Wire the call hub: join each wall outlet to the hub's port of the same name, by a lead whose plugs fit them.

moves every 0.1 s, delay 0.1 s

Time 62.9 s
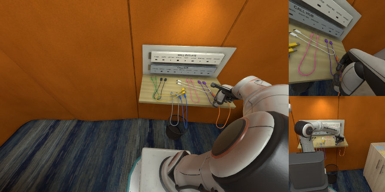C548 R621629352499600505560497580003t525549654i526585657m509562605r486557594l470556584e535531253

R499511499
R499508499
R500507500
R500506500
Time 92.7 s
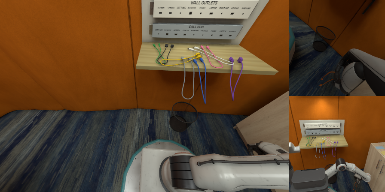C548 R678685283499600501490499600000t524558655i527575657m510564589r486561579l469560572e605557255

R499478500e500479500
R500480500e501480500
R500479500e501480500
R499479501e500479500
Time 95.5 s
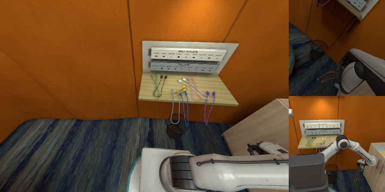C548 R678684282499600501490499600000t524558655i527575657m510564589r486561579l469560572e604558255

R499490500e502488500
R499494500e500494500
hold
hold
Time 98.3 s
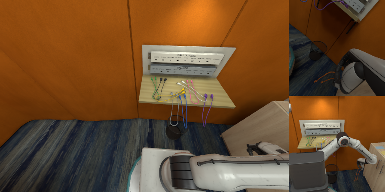C548 R678686283499600501490499600000t524558655i527575657m510564589r486561579l469560572e605558255

R500476500
R500462501499503499500
R499454501499504500500
R499448500500504500500
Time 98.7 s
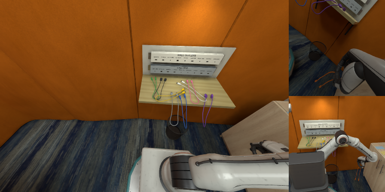C548 R678679282499600500492500600000t524558655i527575657m510564589r486561579l469560572e600554256

R500447500500504501500
R499447500500504501500
R499446501500504501500
R500445501500505501500
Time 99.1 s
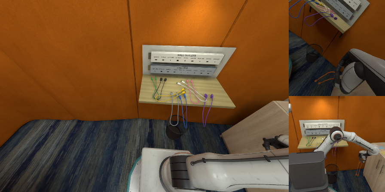C548 R678654282500600500499500600000t524558655i527575657m510564589r486561579l469560572e589546256

R500446500500505501500
R500447500500504500500
R500447501500504500500
R499446504499504501500
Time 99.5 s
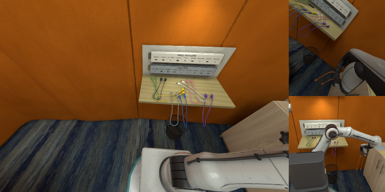C548 R678633283500600500505500600000t524558655i527575657m510564589r486561579l469560572e581541256

R498447507499504501500
R496448511500504500500
R495448514500504500500
R494450519500504500500
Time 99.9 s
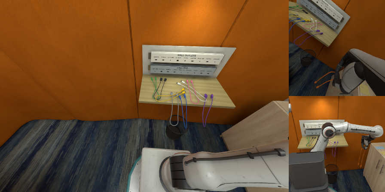C548 R678607285500600499512501599000t524558655i527575657m510564589r486561579l469560572e575538257

R493451522500505500500
R491453526500505500500
R490455529500504500500
R489458533500504500500
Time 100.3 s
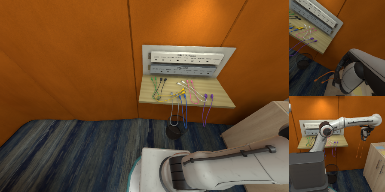C548 R675586294500600499519501598000t524558655i527575657m510564589r486561579l469560572e572536260

R489462535501504500500
R489463536501504500500
R488464537501504500500
R488471537500504500500
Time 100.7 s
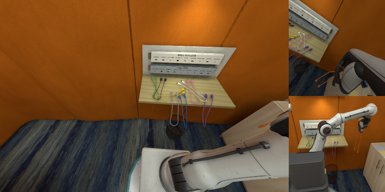C548 R671568309499600499524501597000t524558655i527575657m510564589r486561579l469560572e571536263

R488479536500504499500
R488487536501504499500
R488492536501504499500
R488496535501504500500
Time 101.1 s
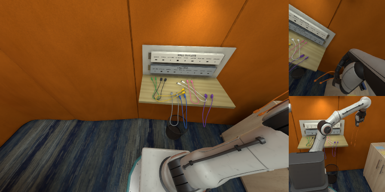C548 R666559326499600499531502595000t524558655i527575657m510564589r486561579l469560572e570536267

R488498535501504500500
R488499536501503499500
R488499536
R488499536
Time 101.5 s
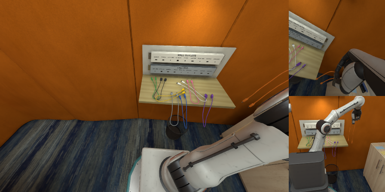C548 R661558342499600499536502593000t524558655i527575657m510564589r486561579l469560572e569536271

R489499536
R488499536
R488499535
R488499536
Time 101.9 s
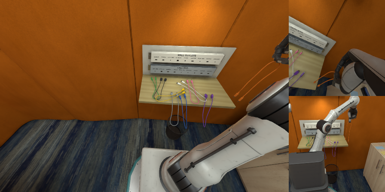C548 R657558358499600498536502593000t524558655i527575657m510564589r486561579l469560572e570538277

R489499535
R489499533
R490499530
R491499526
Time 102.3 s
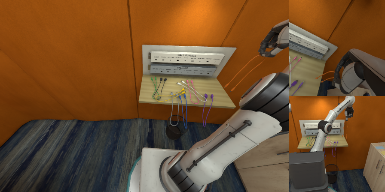C548 R652558373499600498536502593000t524558655i527575657m510564589r486561579l469560572e573541284

R493499521
R494498518
R495498514
R496499510
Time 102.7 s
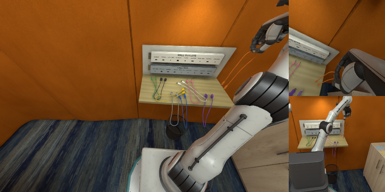C548 R649558383499600498536502593000t524558655i527575657m510564589r486561579l469560572e576545291

R497499507
R498499503501500500500
hold
hold
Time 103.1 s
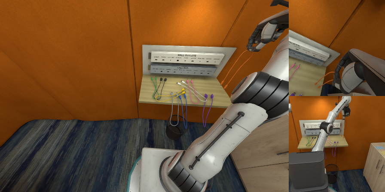C548 R648558387499600499536501593000t524558655i527575657m510564589r486561579l469560572e577547294

hold
hold
hold
hold
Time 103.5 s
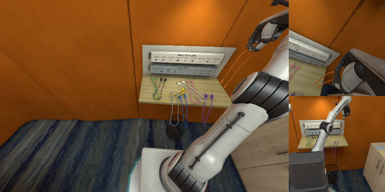C548 R648558387499600499536501593000t524558655i527575657m510564589r486561579l469560572e577546293

R498499498
hold
hold
hold
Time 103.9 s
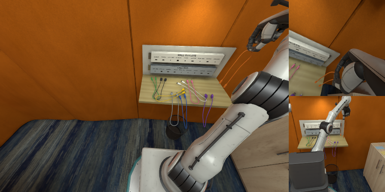C548 R648558387499600499536501593000t524558655i527575657m510564589r486561579l469560572e576546293

hold
hold
hold
hold
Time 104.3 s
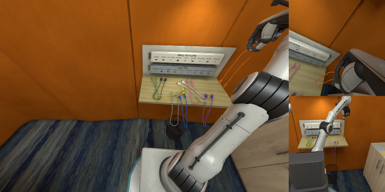C548 R648558387499600499536501593000t524558655i527575657m510564589r486561579l469560572e576546293

hold
hold
R499506499500498500500
R498513499500496500500
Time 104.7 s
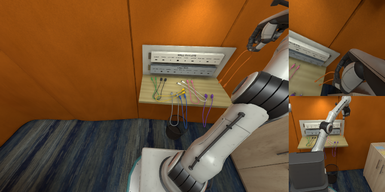C548 R648558387499600499536501593000t524558655i527575657m510564589r486561579l469560572e576546293

R499515497501495500500
R499512495501495500500
R499512494499496500500
R498512494498496500500
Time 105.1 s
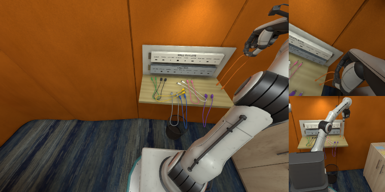C548 R647565386499600500529501596000t524558655i527575657m510564589r486561579l469560572e574543289

R498512493498496500500
R499512492498495500500
R498512491497495500500
R498513489496496501500
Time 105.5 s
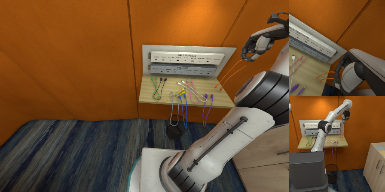C548 R647571383499600496522504597000t524558655i527575657m510564589r486561579l469560572e573542288

R498513487495498501500
R498514486495499501500
R498515484494500500500
R498516481493500500500
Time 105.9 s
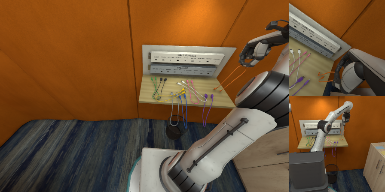C548 R646576378498600490519510598000t524558655i527575657m510564589r486561579l469560572e572541286

R497517477493501501500
R497521473493502501500
R496524469493502500500
R496527466493502500500
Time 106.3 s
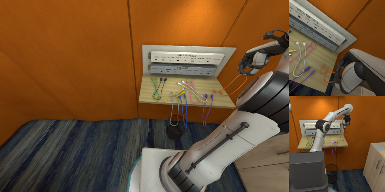C548 R645586366497598479521521596000t524558655i527575657m510564589r486561579l469560572e568539282

R496530464492502500500
R496532463492502500500
R496534463493502500500
R496535463493502499500
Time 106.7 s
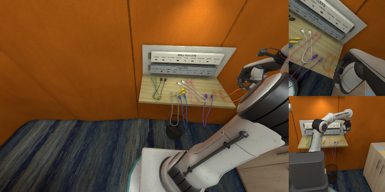C548 R644600350496595469524531592000t524558655i527575657m510564589r486561579l469560572e562535275

R497536463493501500500
R496536465494500500500
R497537468495500500500
R496536470495499500500
